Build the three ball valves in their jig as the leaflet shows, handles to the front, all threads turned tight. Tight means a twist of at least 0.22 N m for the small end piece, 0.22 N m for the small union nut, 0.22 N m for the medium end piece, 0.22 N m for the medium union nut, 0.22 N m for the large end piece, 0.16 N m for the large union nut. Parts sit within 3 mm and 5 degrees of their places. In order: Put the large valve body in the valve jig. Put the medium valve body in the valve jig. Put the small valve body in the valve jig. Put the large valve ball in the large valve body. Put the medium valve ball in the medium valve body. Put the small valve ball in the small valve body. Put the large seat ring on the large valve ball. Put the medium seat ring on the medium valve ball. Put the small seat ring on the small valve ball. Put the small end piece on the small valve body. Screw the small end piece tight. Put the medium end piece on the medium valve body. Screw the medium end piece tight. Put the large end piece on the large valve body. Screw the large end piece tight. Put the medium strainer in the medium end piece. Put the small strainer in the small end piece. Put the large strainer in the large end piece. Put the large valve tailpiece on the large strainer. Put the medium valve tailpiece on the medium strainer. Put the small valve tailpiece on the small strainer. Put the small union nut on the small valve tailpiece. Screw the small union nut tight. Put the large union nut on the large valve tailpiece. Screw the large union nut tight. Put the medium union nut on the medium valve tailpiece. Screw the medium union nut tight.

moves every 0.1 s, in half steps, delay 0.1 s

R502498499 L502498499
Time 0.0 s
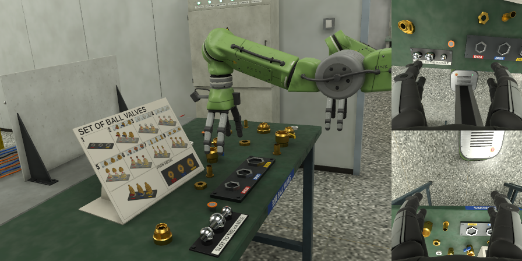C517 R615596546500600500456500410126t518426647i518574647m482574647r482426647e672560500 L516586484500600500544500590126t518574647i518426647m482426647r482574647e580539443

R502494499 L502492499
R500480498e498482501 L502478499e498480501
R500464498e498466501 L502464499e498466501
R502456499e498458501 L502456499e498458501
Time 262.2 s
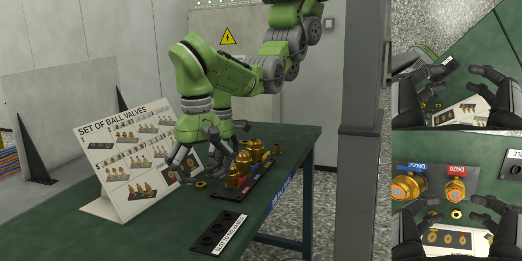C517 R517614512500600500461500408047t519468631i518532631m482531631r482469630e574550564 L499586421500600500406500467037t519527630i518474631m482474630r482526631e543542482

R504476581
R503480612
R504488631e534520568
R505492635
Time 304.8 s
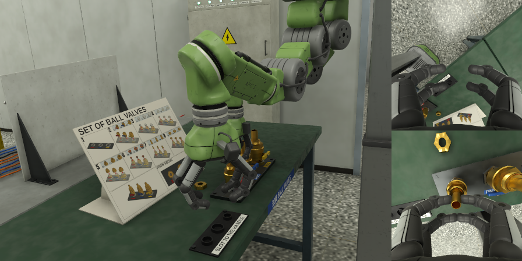C517 R525613507500600500565500576011t518486631i518513631m482507627r482494628e589551552 L505584394500600500405500467037t519527630i518474631m482474630r482526631e549542455

R504512501
R504512501
R504510501
hold
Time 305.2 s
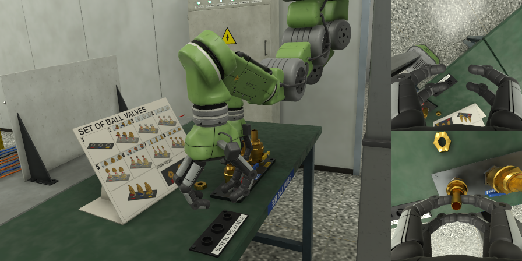C517 R525614507499600500565501576011t518486630i518514630m482507627r482494628e589552552 L505584394500600500405500467037t519527630i518474631m482474630r482526631e549542455

hold
R503502503
R503496503
hold
hold
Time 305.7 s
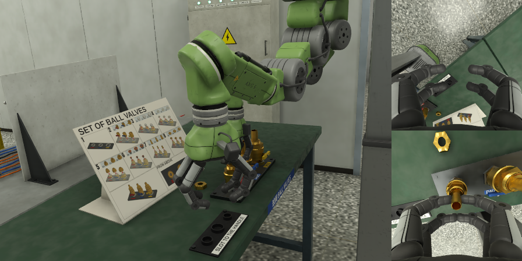C517 R525614507500600500565500576011t518486630i518514631m482507627r482494628e589552552 L505584394500600500405500467037t519527630i518474631m482474630r482526631e549542455

R502502500i500490495
R502504500
R502506500
R502508500
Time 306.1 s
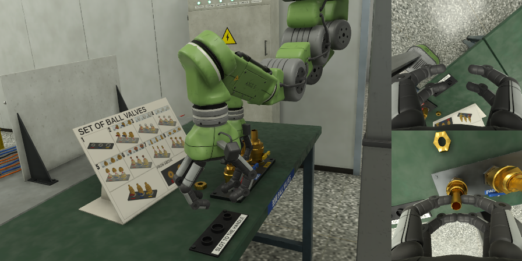C517 R525614507500600500565500576011t518486630i518514630m482507627r482494628e589552552 L505584394500600500405500467037t519527630i518474631m482474630r482526631e549542455

hold
hold
hold
hold
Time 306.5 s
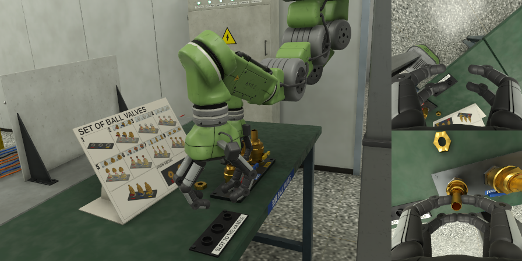C517 R525614507499600500565500576011t518487630i518514630m482507627r482494628e589552551 L505584394500600500405500467037t519527630i518474631m482474630r482526631e549542455

hold
R503504503
R503502503
hold
R503502503
R503504503
hold
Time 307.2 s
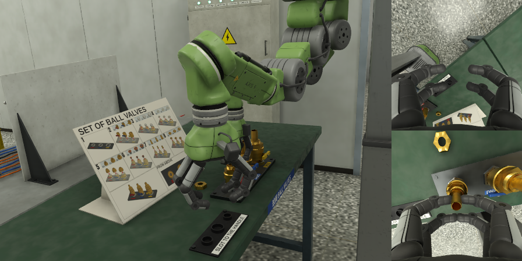C517 R525614507500600500565500576011t518486630i518514630m482507627r482494628e589552552 L505584394500600500405500467037t519527630i518474631m482474630r482526631e549542455

R503506503
hold
R503506503
hold
hold
R502498500500500500500 L501494502
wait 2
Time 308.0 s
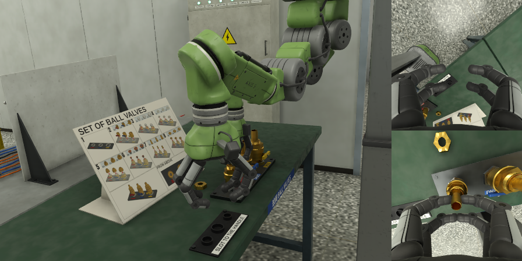C517 R525614507499600500565500576011t518486630i518514630m482507627r482494628e589552552 L505584394500600500405500467037t519527630i518474631m482474630r482526631e549542455

hold
R502498500 L502492500
hold
hold
L504500501
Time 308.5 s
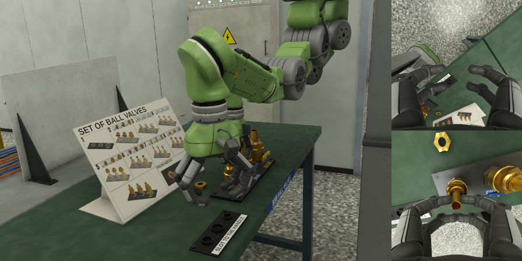C517 R525614507500600500565500576011t518486630i518514630m482507627r482494628e589552552 L505583394500600500405500467037t519527630i518474631m482474630r482526631e549541455

R502500500t500504498i500493497m500498499r500502499
R503504503t500501500i500498500m500499500r500501500
R503508503t500499500i500501500m500501500r500499500
Rt500498500m500502500r500498500
Rt500498500i500502500m500502500r500498500
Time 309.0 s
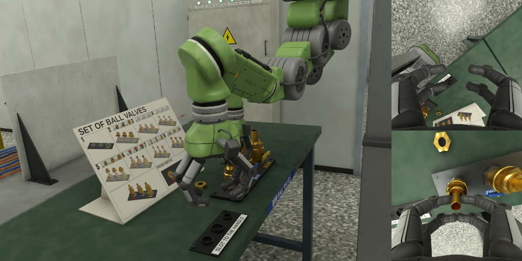C517 R525614507499600500565501576013t518485631i518514631m482507628r482493628e589552552 L505583394500600500405500467037t519527630i518474631m482474630r482526631e549541455

Rt500498500i500502500m500503500r500497500
Rt500494501i500507500m500509501r500491501
Rt500490500i500511500m500515502r500485502
Rt500489501i500512500m500516502r500484502
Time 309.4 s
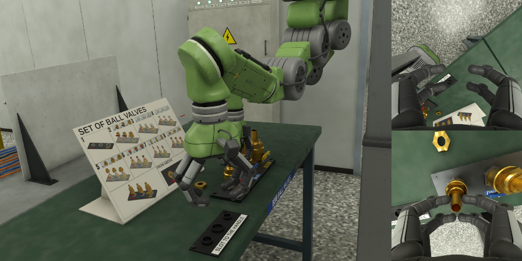C517 R525615508500600500565500576019t518482631i518517631m482511628r482490628e589552552 L505583394500600500405500467037t519527630i518474631m482474630r482526631e549541455

Ri500507500m500512502r500488502
Rm500507501r500493501
Rt500499500
Rt500501499r500498500
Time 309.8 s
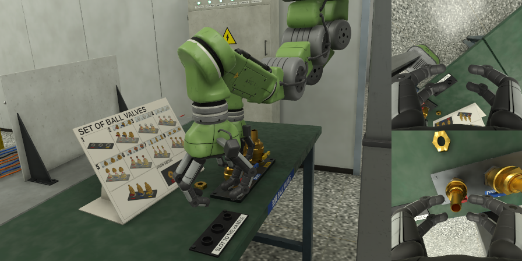C517 R525615508500600500565500576040t518472632i518527631m482526630r482474630e589552552 L505583394500600500405500467037t519527630i518474631m482474630r482526631e549541455

hold
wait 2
R504494501
R504476501
R499460504
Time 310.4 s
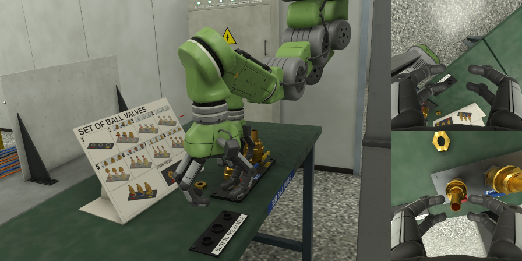C517 R525614508500600500565500576039t518472631i518527631m482527630r482472630e589552552 L505583394500600500405500467037t519527630i518474631m482474630r482526631e549541455

R487450511500498498500
R469448523
R438456534500496500500
R415478544500494500500
